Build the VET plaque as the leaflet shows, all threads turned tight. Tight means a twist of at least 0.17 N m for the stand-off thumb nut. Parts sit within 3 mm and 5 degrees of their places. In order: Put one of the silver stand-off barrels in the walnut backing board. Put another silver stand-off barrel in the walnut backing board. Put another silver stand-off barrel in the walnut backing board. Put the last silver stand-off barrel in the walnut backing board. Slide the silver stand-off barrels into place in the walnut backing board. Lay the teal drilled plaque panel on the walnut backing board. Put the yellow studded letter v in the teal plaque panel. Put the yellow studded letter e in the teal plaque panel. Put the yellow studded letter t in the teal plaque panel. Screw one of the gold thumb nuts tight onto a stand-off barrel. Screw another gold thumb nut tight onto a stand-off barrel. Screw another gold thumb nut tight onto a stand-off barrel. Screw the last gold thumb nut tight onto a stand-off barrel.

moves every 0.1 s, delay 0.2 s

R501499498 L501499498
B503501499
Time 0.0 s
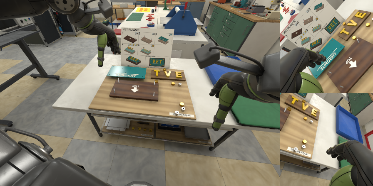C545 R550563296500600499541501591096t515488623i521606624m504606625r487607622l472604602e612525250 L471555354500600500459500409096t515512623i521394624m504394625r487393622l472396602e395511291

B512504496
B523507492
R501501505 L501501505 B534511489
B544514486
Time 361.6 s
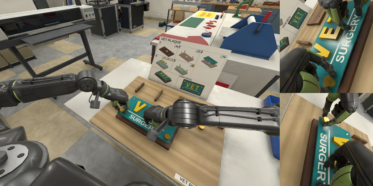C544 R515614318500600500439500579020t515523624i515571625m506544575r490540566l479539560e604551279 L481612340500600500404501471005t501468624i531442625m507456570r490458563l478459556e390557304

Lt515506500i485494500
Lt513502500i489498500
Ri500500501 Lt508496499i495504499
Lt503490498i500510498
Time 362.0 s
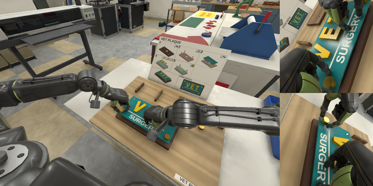C544 R515614318500600500439500579020t515523624i515571625m506544575r490540566l479539560e603551279 L481612340500600500404501471015t513475624i518433625m507456570r490458563l478459556e390557304

Lt500487498i501513498
Lt497489498
Ri500501500 Li502512497
Lt496489498i503512497
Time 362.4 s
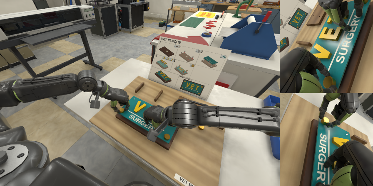C544 R515614318500600500439500579020t515522625i515570626m506544574r490540566l479539560e604551279 L481612340500600500404501471010t518471624i516437626m507456570r490458563l478459556e390557304

Ri500501500 Lt496489497i504512496
Lt495488497i505512496
Lt495486497i505512496
Lt495486498i503513497
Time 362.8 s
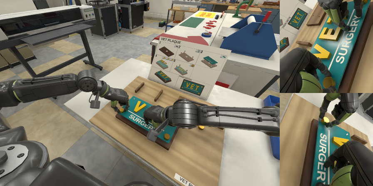C544 R515614318500600500439500579020t515523624i515571626m506544575r490540566l479539560e604551279 L481612340500600500404501471010t515471624i519438626m507456570r490458563l478459556e389557305

Lt497485498i501512497
Li499512497
Lt495496499i503501500
Lt494499499i504498500
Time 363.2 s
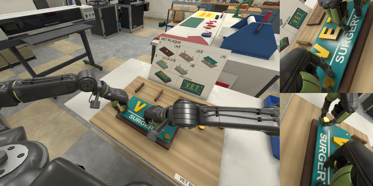C544 R515614318500600500439500579020t515523624i515571626m506544575r490540566l479539560e604551279 L481612340500600500404500471005t506469625i526443625m507456570r490458563l478459556e390557304

Lt495500499i504496500
Lt501503499i500494500
Rt503502500i500501500 Lt509506500i493493500
Lt514507500i486493500
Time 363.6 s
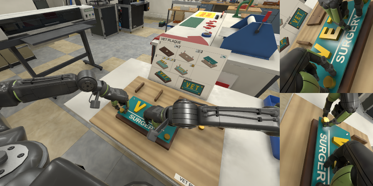C544 R515614318500600500439500579020t515523624i515571625m506544575r490540566l479539560e604551279 L481612340500600500404501471005t500468624i531441625m507456570r490458563l478459556e390557304

Lt515505500i487496500
Lt509499500i492502500
Lt504492499i498508499
Lt501487498i501513498
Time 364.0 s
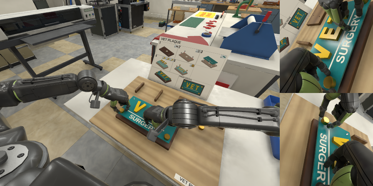C544 R515614318500600500439500579020t515522624i515571625m506544575r490540566l479539560e604551279 L481612340500600500404501471016t516475624i517433626m507456570r490458563l478459556e390557304

Lt498489497i502512497
Rt503503500 Lt497490498
Lt497489498i503512497
Lt496489498i503512497
Lt495488497i504512496
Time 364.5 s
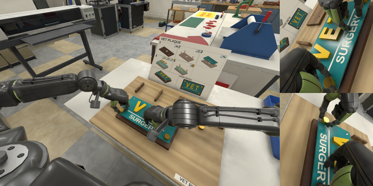C544 R515614318500600500439500579020t515523624i515571625m506544575r490540566l479539560e604551279 L481612340500600500404501471010t517471624i516437626m507456570r490458563l478459556e390557304

Rt503503501 Lt495487497i504512496
Lt496486497i504513496
Lt497485498i503513497
hold
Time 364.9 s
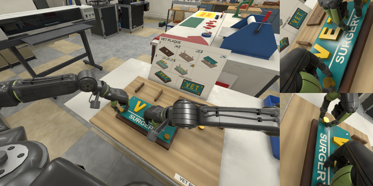C544 R515614318500600500439500579020t515523624i515571625m506544575r490540566l479539560e604551279 L481612340500600500404500471009t512471624i521439626m507456570r490458563l478459556e389557305

Lt495495499i503502500
Rt503502500 Lt494498499i503498500
Lt494500499i505497500
Lt498501499i502496500
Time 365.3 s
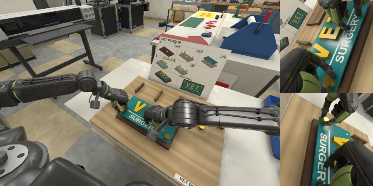C544 R515614318500600500439501580019t515523625i515571625m506544575r490540566l479539560e604551279 L481612340500600500404500471004t506469625i528444626m507456570r490458563l478459556e390557304

Lt505505500i495493500
Ri500500501 Lt512507500i488493500
Lt515506500i485494500
Lt512501500i490499500
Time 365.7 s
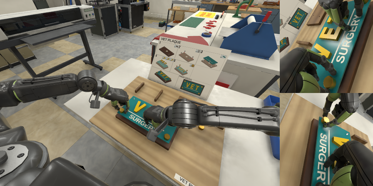C544 R515614318500600500439500579020t515523624i515571625m506544575r490540566l479539560e603551279 L481612340500600500404501471008t502470624i530439626m507456570r490458563l478459556e390557304

Lt506495499i496505499
Lt502489498i500511498
Lt500487498i501513498
Ri500501500 Lt497489498
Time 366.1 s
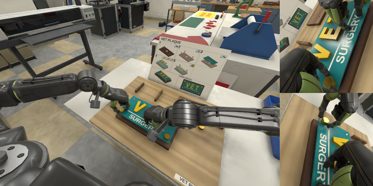C544 R515614318500600500439500579020t515522624i515570626m506544574r490540566l479539560e604551279 L481612340500600500404501471014t518474624i516435625m507456570r490458563l478459556e390557304

Li503512497
Lt496489497
Lt496488497i505512496
Lt495487497i505512496
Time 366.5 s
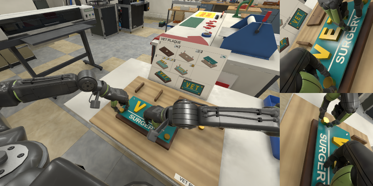C544 R515614318500600500439500579020t515523624i515571626m506544575r490540566l479539560e604551279 L481612340501600500404501471010t517471624i516437626m507456570r490458563l478459556e390557305

Lt495486497i504512496
Lt496485498i502512497
Li501512497
Lt499485498
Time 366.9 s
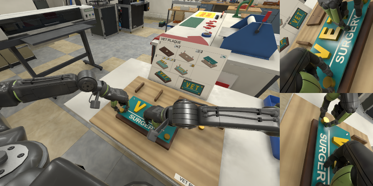C544 R515614318500600500439500579020t515523624i515571626m506544575r490540566l479539560e604551279 L481612340500600500404500471008t511471624i523440626m507456570r490458563l478459556e389557304

Lt495497499i504500500
Ri500501500 Lt494499499i505497500
Lt495501499i503496500
Lt501504499i498494500
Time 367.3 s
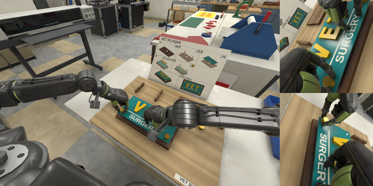C544 R515614318500600500439500579020t515523624i515571626m506544575r490540566l479539560e604551279 L481612340500600500404500471004t505468625i528444625m507456570r490458563l478459556e390557304

Lt510507500i491493500
Lt515506500i486494500
Lt514503500i488497500
Lt508498499i493503499
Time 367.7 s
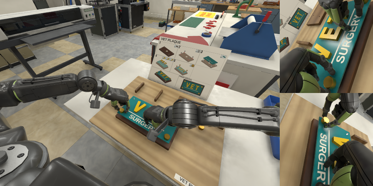C544 R515614318500600500439500579020t515523624i515571625m506544575r490540566l479539560e604551279 L481612340500600500404501471011t504472624i527437625m507456570r490458563l478459556e390557304

Rt502503501 Lt503491499i498509499
Lt501488498i501513498
Lt498489498i502512498
Lt497490497
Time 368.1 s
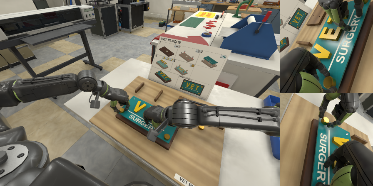C544 R515614318500600500439500579020t515523624i515571625m506544575r490540566l479539560e604551279 L481612340500600500404501471012t518472624i515436625m507456570r490458563l478459556e390557304

Lt496489497i503511496
Rt502502500 Lt496489497i504512496
Lt496488497i505512496
Ri499500500 Lt496487498i505513497
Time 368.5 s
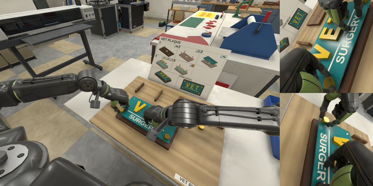C544 R515614318500600499439501580019t515523625i515571625m506544575r490540566l479539560e603551280 L481612340501600500404501471010t516471624i516437626m507456570r490458563l478459556e390557305

Lt497486498
Lt498485498i502513497
Rt503502500 Lt500485498
Lt496496500i503502500
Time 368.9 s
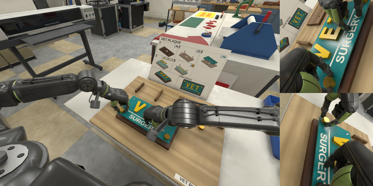C544 R515614318500600500439501579019t515523625i515571625m506544575r490540566l479539560e603551279 L481612340500600500404501471007t508470624i524440626m507456570r490458563l478459556e390557304

Ri501500500 Lt496499500i504499500
Lt496500499i504497500
Lt500502499i501495500
Rt503502500 Lt507506500i494493500
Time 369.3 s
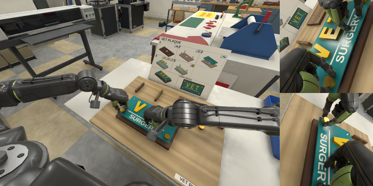C544 R515614318500600500439500579020t515523624i514571625m506544575r490540566l479539560e604551279 L481612340500600500404500471005t502468625i529442626m507456570r490458563l478459556e390557304

Lt513507500i487493500
Lt515505500i485495500
Ri500500501 Lt511500499i491500499
Lt505494499i497507499
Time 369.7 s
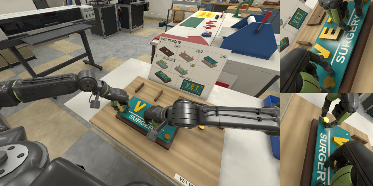C544 R515614318500600500439500580020t515522624i515571625m506544575r490540566l479539560e603551279 L481612340500600500404501471013t508473624i524435626m507456570r490458563l478459556e390557304

Lt501489498i501512498
Lt500488498i501513498
Lt497490498
Lt497490498i503511497
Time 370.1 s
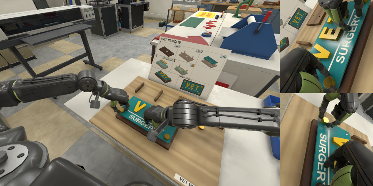C544 R515614318500600500439500579020t515522624i515570626m506544575r490540566l479539560e604551279 L481612340500600500404501471011t518472624i515436626m507456570r490458563l478459556e390557304

Rt503503500 Lt496489497i504511496
Lt496488497i505512496
Rt502503501 Lt495487497i504512496
Rt502504501 Lt496486498i504512497
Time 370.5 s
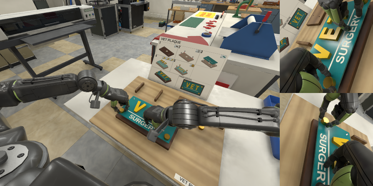C544 R515614318500600500439499579020t515522624i515570626m506544575r490540566l479539560e604551279 L481612340500600500404500471010t515471624i518438626m507456570r490458563l478459556e389557304

Lt497485498i503513497
Li501513497
Lt500485498
Ri500501500 Lt495498499i503500500
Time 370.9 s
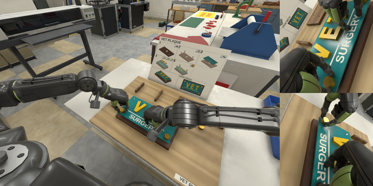C544 R515614318500600500439500580019t515523625i515571626m506544575r490540566l479539560e604551279 L481612340500600500404500471006t507469625i526442626m507456570r490458563l478459556e390557304

Lt495500499i505497500
Lt497502499i503495500
Rt503502500 Lt503504500i497493500
Ri500500499 Lt511507500i489493500
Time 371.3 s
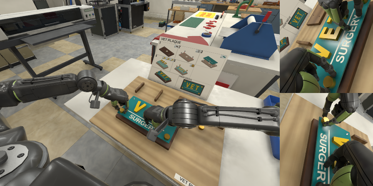C544 R515614318500600500439500580019t515523625i515571626m506544575r490540566l479539560e604551279 L481612340500600501404500471005t501468624i531442626m507456570r490458563l478459556e390557304

Rt502502499 Lt516506500i486494500
Lt513502500i489498500
Lt507496499i495504499
Lt502490498i499510498
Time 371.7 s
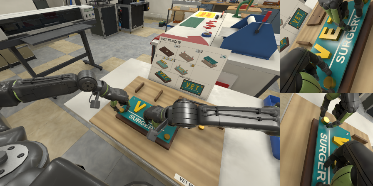C544 R515614318500600499439501579019t515523624i515571625m506544575r490540566l479539560e603551279 L481612340500600500404501471015t514475624i519433626m507456570r490458563l478459556e390557304

Ri499500501 Lt500487498i501513498
Lt498489498i502512498
Rt503503501i500500501 Lt497490498
Lt496490497i503511496
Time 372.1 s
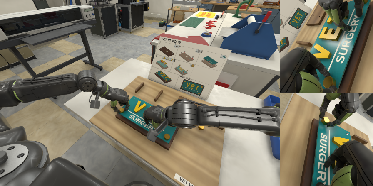C544 R515614318500600500439500579020t515522624i515571625m506544575r490540566l479539560e603551279 L481612340500600500404501471010t518471624i515437626m507456570r490458563l478459556e390557304

Lt496489497i504512496
Lt495488497i504512496
Lt496487498i504512497
Ri500500501 Lt496486498i503513497
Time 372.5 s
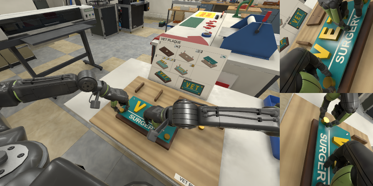C544 R515614318500600500439500579019t515523624i515571625m506543574r490540566l479539560e604551279 L481612340500600500404500471009t514471624i519438626m507456570r490458563l478459556e390557305

Lt498485498i502513497
hold
Lt496496499i503501499
Lt494499499i504498500
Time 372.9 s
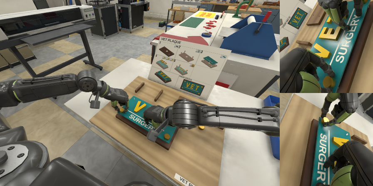C544 R515614318500600500439500579019t515522624i515570626m506544574r490540566l479539560e604551279 L481612340500600500404500471005t506469625i527443626m507456570r490458563l478459556e390557304

Ri500502500 Lt495500499i504497500
Lt500503499i499495500
Lt508506500i492493500
Lt515507500i487493500
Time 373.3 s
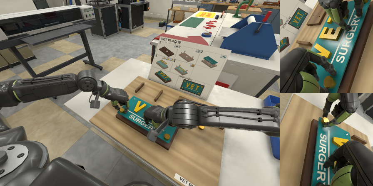C544 R515614318500600500439500579019t515523624i515570626m506544574r490540566l479539560e604551279 L481612340500600501404501471005t500468624i531441626m507456570r490458563l478459556e390557304

Lt515505500i487495500
Lt509499500i492501500
Lt504492499i498508499
Lt501487498i501513498
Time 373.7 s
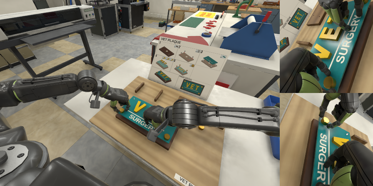C544 R515614318500600500439500579019t515523624i515570625m506544575r490540566l479539560e604551279 L481612340500600500404501471016t516475624i517433626m507456570r490458563l478459556e390557304

Ri500502500 Lt498489498i502512497
Rt503503501
Lt497490498i503511497
Lt496489497
